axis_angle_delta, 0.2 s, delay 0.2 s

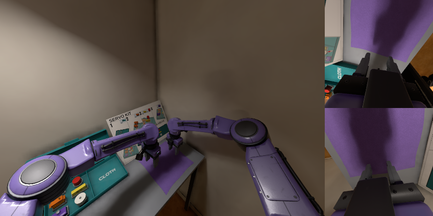R 601 -216 846, 0 0 -100, 88 48 0, 45. L 527 -60 885, -1 1 -100, -80 -60 0, 51. Base. Camera 139 -23 1426, 85 -21 -47, -24 -97 0

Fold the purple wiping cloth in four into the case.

right position: 0.0 0.0 0.0
left position: 0.8 -3.2 -3.8; rotation: -0.08 -0.05 -1.00 7.5
base: 0.0 0.0 0.0
